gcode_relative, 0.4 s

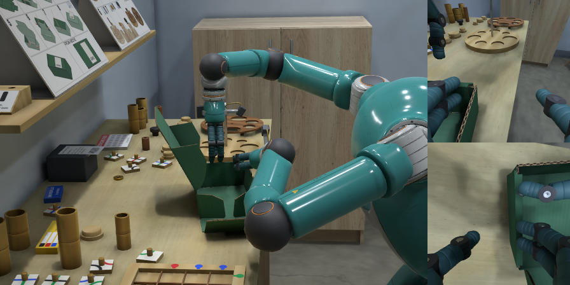R 516 -146 85, 0 5 -100, -15 99 5, 45, tips 0 -32 145, 12 30 145, -12 30 145. L 400 -124 68, 22 -89 -39, -97 -22 -5, 94, tips 0 56 146, 12 -56 146, -12 -55 146. Base. Camera 367 1558 635, 8 -95 -29, -100 -8 -3

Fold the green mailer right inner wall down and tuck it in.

T1 G91 G1 X0.2 Y-1.2 Z23.6 A0.0 B0.2 C1.0 S52.3
T1 M100 (index) 0.0 1.3 0.6
T1 M100 (middle) 0.0 1.9 1.7
T2 G91 G1 X0.2 Y0.3 Z8.4 A0.3 B-0.1 C0.8 S90.9
